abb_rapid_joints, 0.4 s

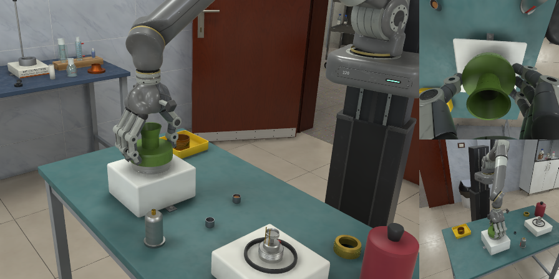R joints 22 54 -20 82 8 56 -50, 581 -375 143, 0 0 -100, 96 -26 0, 106, tips 0 -66 176, 30 56 178, 0 63 178, -30 56 178. Torso joints 875. Camera 1353 362 627, -75 -53 -40, -59 81 2
MoveAbsJ [22.4,54.4,-20.5,81.5,7.8,55.8,-49.8], vmax, fine, tool0;
g_MoveTo 105.6;
Set_thumb [0.0,-66.0,175.6];
Set_index [30.3,55.7,177.9];
Set_middle [0.0,62.9,177.9];
Set_ring [-30.3,55.6,178.2];
Set_torso [874.8];

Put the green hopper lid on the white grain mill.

MoveAbsJ [14.8,57.7,-32.7,81.4,19.7,59.9,-11.2], vmax, fine, tool0;
g_MoveTo 90.6;
Set_thumb [0.0,-33.3,173.3];
Set_index [30.3,39.9,176.9];
Set_middle [0.0,40.1,177.0];
Set_ring [-30.3,39.1,177.2];
